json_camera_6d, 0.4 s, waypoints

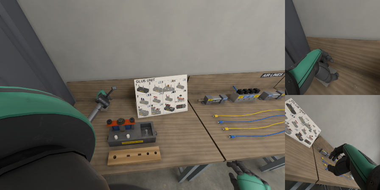R 345 293 400, 31 13 94, 11 -99 10, 19, tips 15 30 124, 24 64 125, 6 64 125, -10 40 66, -22 39 59. L -265 11 812, 16 23 96, 75 60 -27, 25, tips 15 -19 125, 15 -75 125, 6 -43 74, -10 -40 66, -21 -39 60. Base. Head 34 40. Camera 667, 0 -77 -64
{"right": {"position": [0.345, 0.293, 0.400], "rotation": [-0.944, -0.075, 0.321, 0.113, -0.988, 0.103], "gripper": 0.019, "thumb": [0.015, 0.030, 0.124], "index": [0.024, 0.064, 0.125], "middle": [0.006, 0.064, 0.125], "ring": [-0.010, 0.040, 0.066], "little": [-0.022, 0.039, 0.059]}, "left": {"position": [-0.265, 0.011, 0.812], "rotation": [0.640, -0.765, 0.076, 0.751, 0.601, -0.274], "gripper": 0.025, "thumb": [0.015, -0.019, 0.125], "index": [0.015, -0.075, 0.125], "middle": [0.006, -0.043, 0.074], "ring": [-0.010, -0.040, 0.066], "little": [-0.021, -0.039, 0.060]}, "base": [0.000, 0.000, 0.000], "head": [0.600, 0.691]}

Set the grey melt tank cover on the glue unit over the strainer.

{"right": {"position": [0.345, 0.293, 0.400], "rotation": [-0.944, -0.075, 0.321, 0.113, -0.988, 0.103], "gripper": 0.020, "thumb": [0.015, 0.030, 0.124], "index": [0.024, 0.064, 0.125], "middle": [0.006, 0.064, 0.125], "ring": [-0.010, 0.040, 0.066], "little": [-0.021, 0.039, 0.059]}, "left": {"position": [-0.355, 0.067, 0.851], "rotation": [0.325, -0.945, 0.028, 0.888, 0.294, -0.354], "gripper": 0.025, "thumb": [0.015, -0.019, 0.125], "index": [0.015, -0.074, 0.125], "middle": [0.006, -0.043, 0.073], "ring": [-0.010, -0.040, 0.066], "little": [-0.021, -0.039, 0.060]}, "base": [0.000, 0.000, 0.000], "head": [0.599, 0.691]}
